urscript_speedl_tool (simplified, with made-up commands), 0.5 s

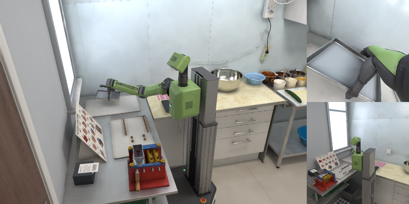R -430 1043 2012, -15 98 12, 1 -12 99, 96, tips 16 -25 117, 22 114 119, 4 113 122, -12 112 119. Base. Camera 1973, -2 49 87, 100 3 0

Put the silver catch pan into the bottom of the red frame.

speedl(in_tool([-0.058, -0.090, -0.038, -0.21, 0.57, 0.23]), a=5)
rq_move(0)
set_thumb([0.000, 0.000, 0.000])
set_index([0.000, 0.000, 0.000])
set_middle([0.000, 0.000, 0.000])
set_ring([0.000, 0.000, 0.000])
set_base([0.000, 0.000, 0.000])
